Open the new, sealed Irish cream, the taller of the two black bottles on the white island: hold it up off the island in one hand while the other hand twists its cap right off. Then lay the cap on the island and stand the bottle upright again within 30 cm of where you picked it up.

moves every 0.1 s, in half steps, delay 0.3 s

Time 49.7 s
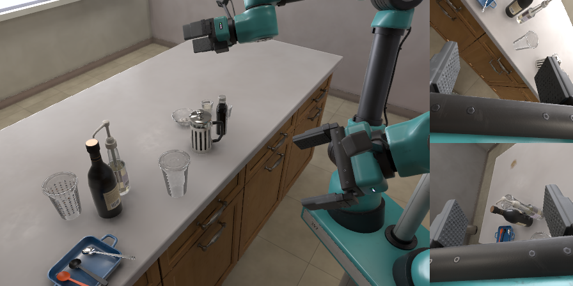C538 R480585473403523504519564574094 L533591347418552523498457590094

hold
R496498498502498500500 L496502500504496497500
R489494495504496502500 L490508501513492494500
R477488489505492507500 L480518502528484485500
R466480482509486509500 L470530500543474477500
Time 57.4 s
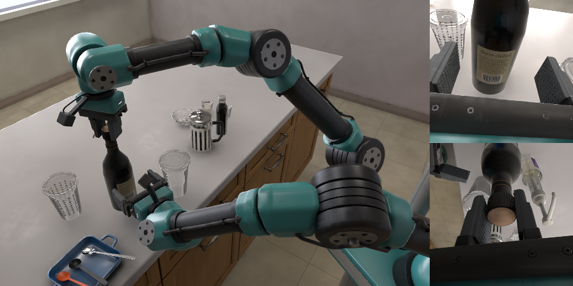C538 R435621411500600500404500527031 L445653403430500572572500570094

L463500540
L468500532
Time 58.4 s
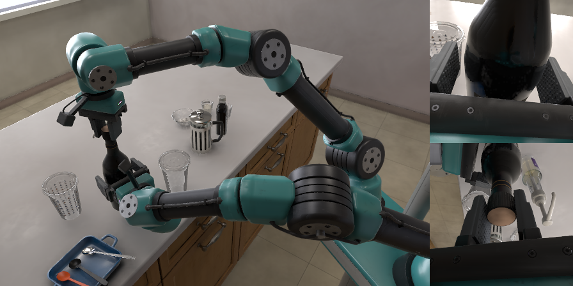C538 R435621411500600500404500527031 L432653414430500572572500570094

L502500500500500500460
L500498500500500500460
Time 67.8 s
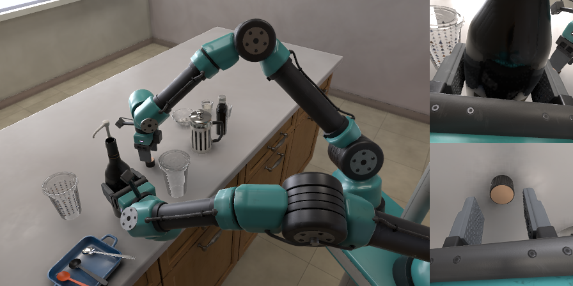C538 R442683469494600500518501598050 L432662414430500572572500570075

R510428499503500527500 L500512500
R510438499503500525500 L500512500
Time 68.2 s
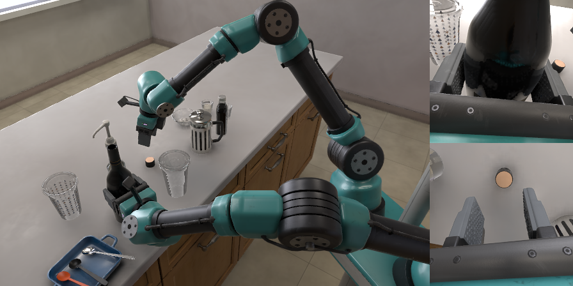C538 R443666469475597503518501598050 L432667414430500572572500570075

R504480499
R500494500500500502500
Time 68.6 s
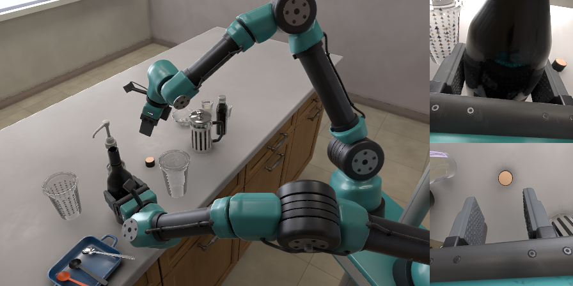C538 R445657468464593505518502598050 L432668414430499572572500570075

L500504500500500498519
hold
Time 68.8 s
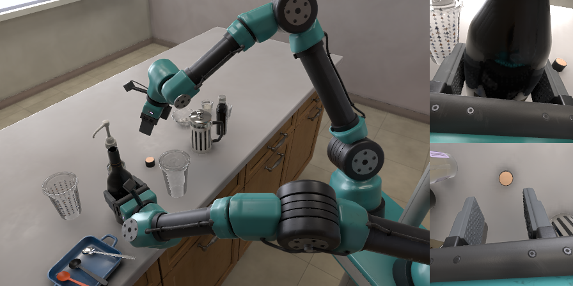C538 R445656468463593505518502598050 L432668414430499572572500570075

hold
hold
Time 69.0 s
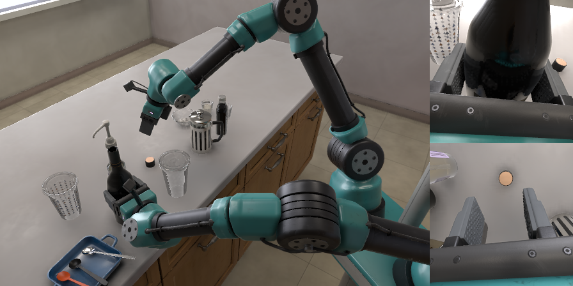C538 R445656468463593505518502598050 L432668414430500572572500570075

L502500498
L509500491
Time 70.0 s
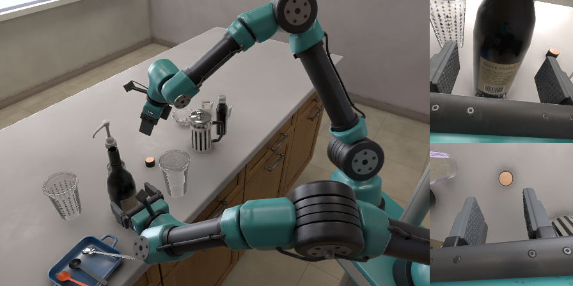C538 R445656468463593505518502598050 L443666404430500571571500570094

L519482478
L511490489
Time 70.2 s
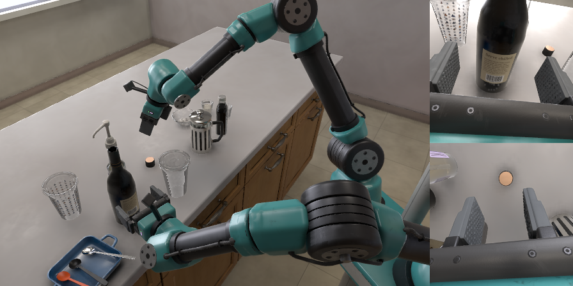C538 R445656468463593505518502598050 L448664399430500571571500570094

hold
hold
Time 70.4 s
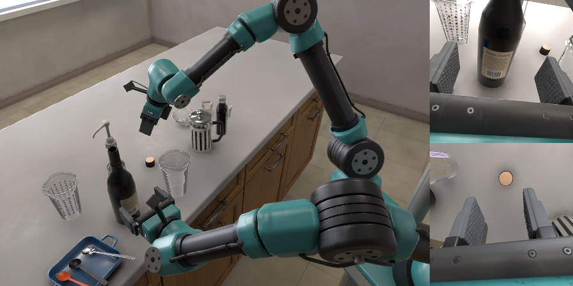C538 R445656468463593505518502598050 L451661396430500572572500570094

hold
hold
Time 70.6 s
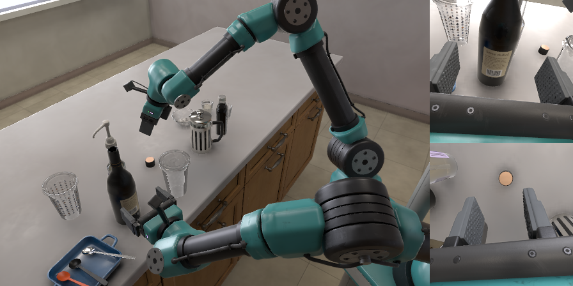C538 R445656468463593505518502598050 L452661395430500572572500570094

hold
hold
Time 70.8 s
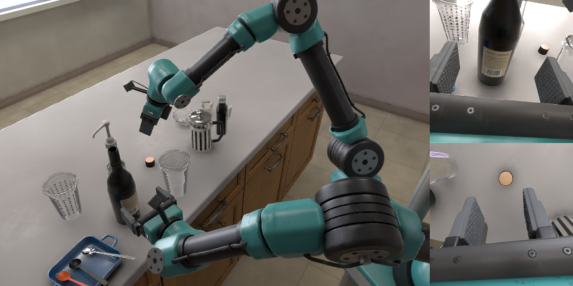C538 R445656468463593505518502598050 L452661395430500572572500570094

hold
hold
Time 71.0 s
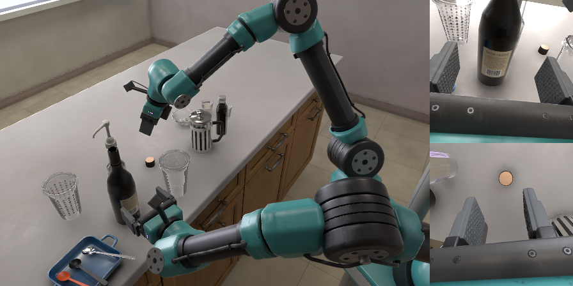C538 R445656468463593505518502598050 L452661395430500572572500570094

hold
hold
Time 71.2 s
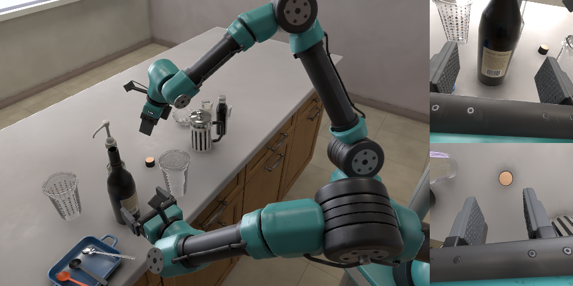C538 R445656468463593505518502598050 L452661395430500572572500570094

hold
hold
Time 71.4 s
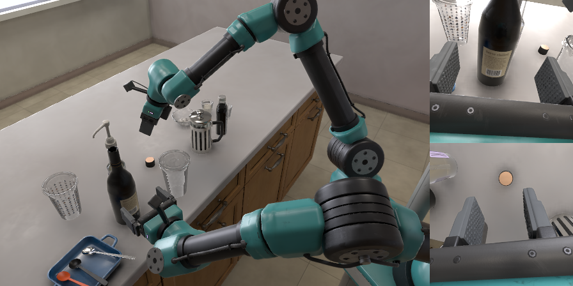C538 R445656468463593505518502598050 L452661395430500572572500570094

done
